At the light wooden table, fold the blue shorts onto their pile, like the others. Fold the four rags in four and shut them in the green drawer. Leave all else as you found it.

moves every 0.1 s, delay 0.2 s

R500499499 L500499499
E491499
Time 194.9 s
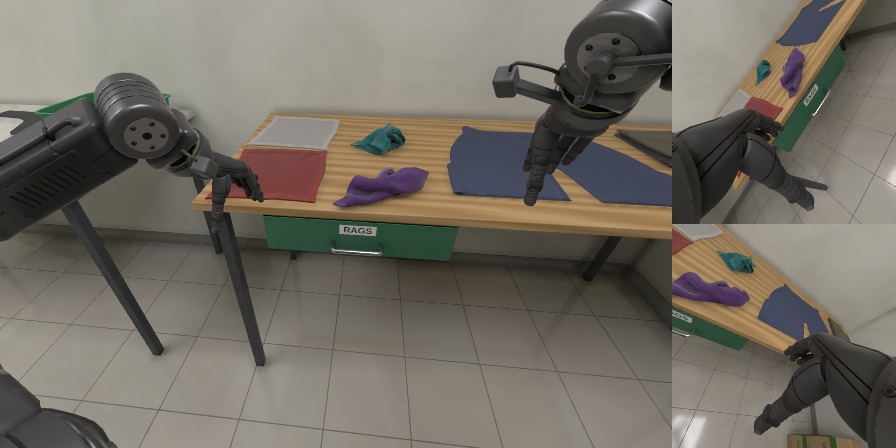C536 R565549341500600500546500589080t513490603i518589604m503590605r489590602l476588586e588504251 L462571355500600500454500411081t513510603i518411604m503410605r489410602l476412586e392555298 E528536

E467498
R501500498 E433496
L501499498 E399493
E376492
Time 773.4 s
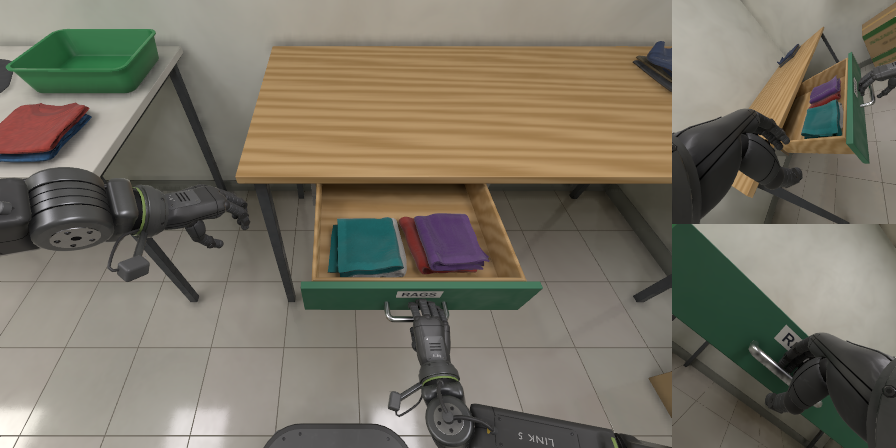C552 R541656310500574567500433574038t512514604i517565605m503565605r490565602l477567592e607606243 L459599323519597515426524438035t513484604i517437605m503437605r490437602l477435591e377538261 E500552

hold
Rt500503500i500497500m500497500r500497500l500497500
Rt500505500i500495500m500495500r500495500l500495500
Rt500505500i500495500m500495500
Rt500505500i500495500m500495500r500495500l500495500
Rt500504500i500495500m500495500r500495500l500495500
Rt500504500i500495500m500495500r500495500l500495500
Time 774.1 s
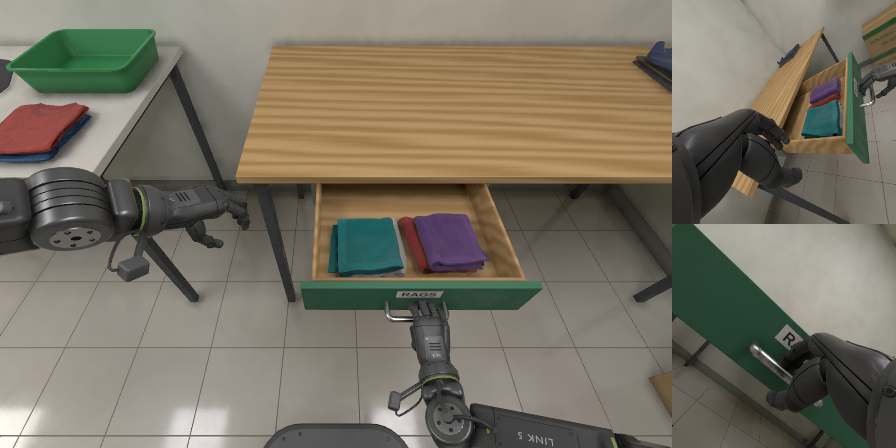C552 R541656310500574567500433574028t512519604i517560605m503560605r490560602l477562592e607606243 L459599323519597515426524438035t513484604i517437605m503437605r490437602l477435591e377538261 E500552

Rt500504500i500494500m500495500r500495500l500495500
Rt500504500i500494500m500495500r500495500l500495500
Rt500504500i500494500m500495500r500495500l500494500
Rt500504500i500494500m500495500r500495500l500494500
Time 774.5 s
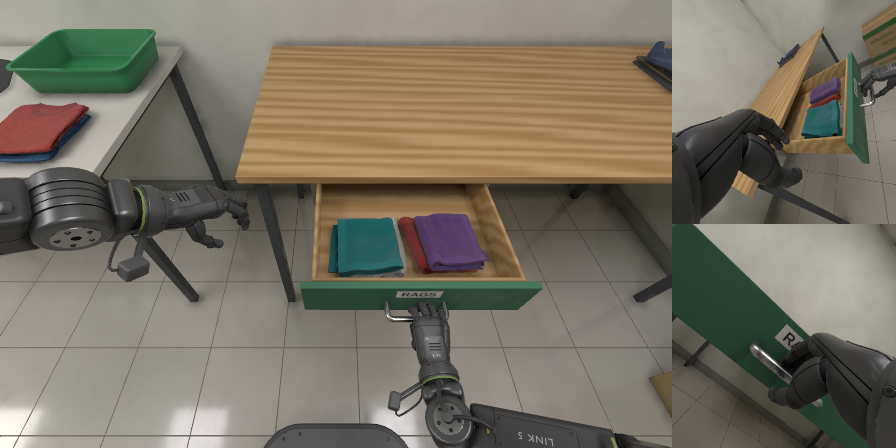C552 R541656310500574567500433574018t513523604i517553606m503554605r490554602l477556592e607606243 L459599323519597515426524438035t513484604i517437605m503437605r490437602l477435591e377538261 E500552

Rt500504500i500494500m500495500r500495500l500494500
Rt500505500i500494500m500495500r500495500l501500500
Rt500505500m500494500r500495500
Rt500505500i500498499m500495500r500495500
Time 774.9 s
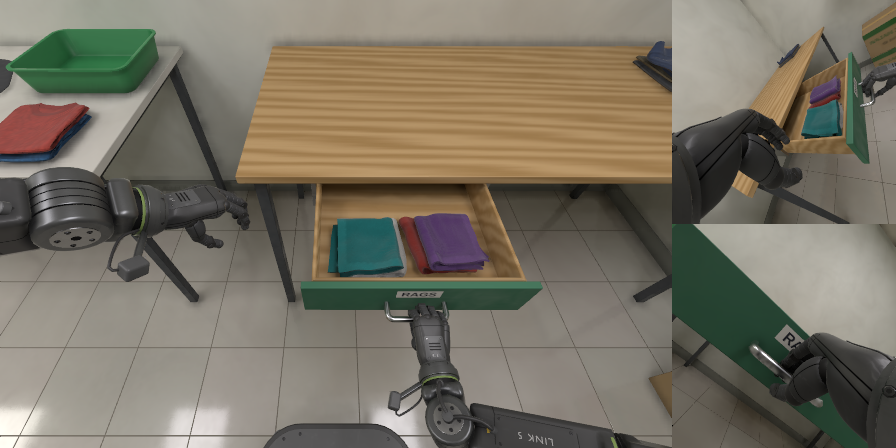C552 R541656310500574567500433574007t513528605i518547606m503548606r490548602l476551592e607606244 L459599323519597515426524438035t513484604i517437605m503437605r490437602l477435591e377538261 E500552

Rt500505500r500499500
Rt500505500
Rt500504498i500494498m500498499r500498499l500499500
Rt502516492i499487495m500495497r500496498
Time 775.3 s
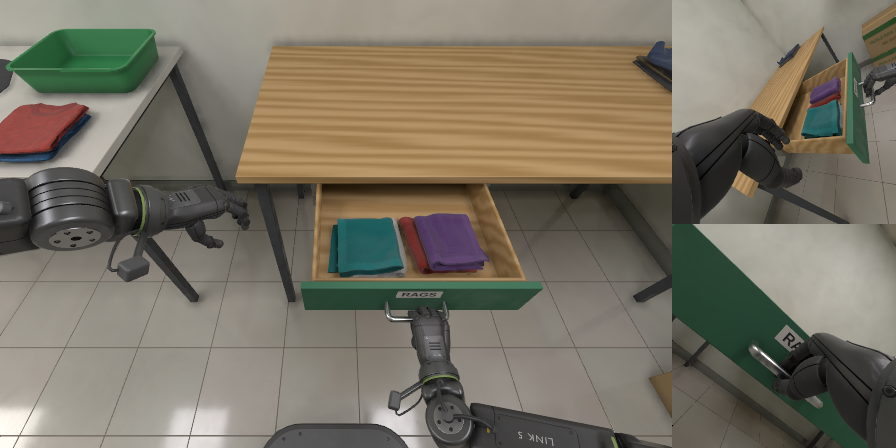C552 R541656310500574567500433574000t513534605i518547606m503542606r490545603l477553592e607606243 L459599323519597515426524438035t513484604i517437605m503437605r490437602l477435591e377538261 E500552

Rt504528483i498479491m501491495r501494497l500497499
Rt506534477i497476488m501490494r501494497l500496499
Rt505532478
Rt505531479i497476487
